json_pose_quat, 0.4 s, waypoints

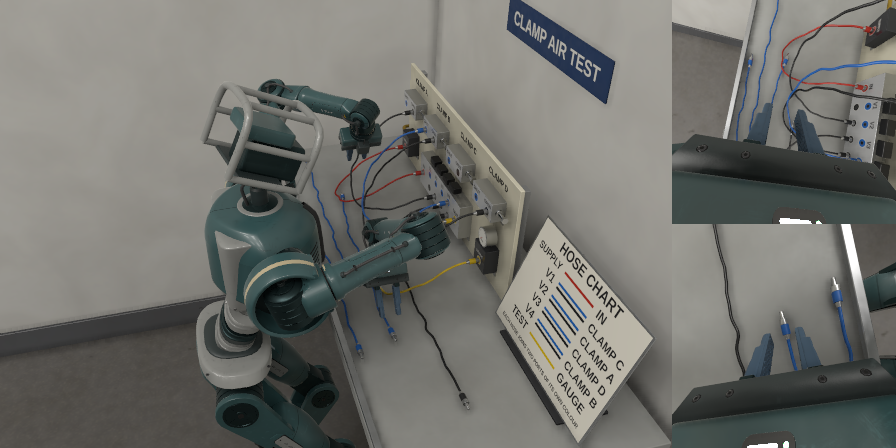R 319 -39 61, 0 -50 -86, -100 -1 1, 32. L 348 390 278, 0 51 -86, 100 -1 0, 32. Base. Camera -59 -1251 1228, 16 80 -58, 97 -23 -4
{"right": {"position": [0.319, -0.039, 0.061], "rotation": [0.186, 0.685, -0.680, 0.183], "gripper": 0.032}, "left": {"position": [0.348, 0.390, 0.278], "rotation": [0.186, -0.686, -0.678, -0.187], "gripper": 0.032}, "base": [0.000, 0.000, 0.000]}

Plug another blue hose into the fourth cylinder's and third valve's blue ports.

{"right": {"position": [0.318, -0.054, 0.014], "rotation": [0.184, 0.695, -0.670, 0.186]}}
